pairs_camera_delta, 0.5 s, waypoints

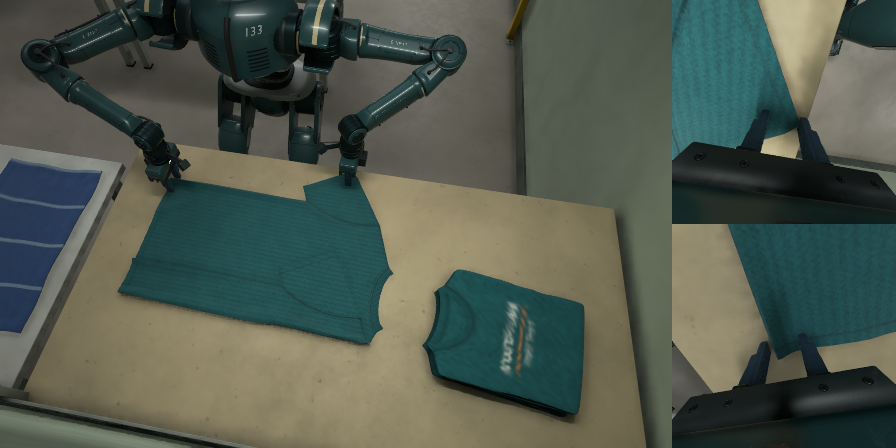R -484 -126 1337, -1 48 88, -21 86 -47, 40. L 42 -145 1351, 0 48 88, 21 -86 47, 40. Base. Camera 1934, 1 -48 -88

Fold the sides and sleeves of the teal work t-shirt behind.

R: position x=+0 y=+1 z=+2 rotation rx=+0.5 ry=-0.3 rz=-0.4 grip=-40 | L: position x=+0 y=+1 z=+2 grip=-18 | base forward=+0 left=+0 turn_left=+0.0
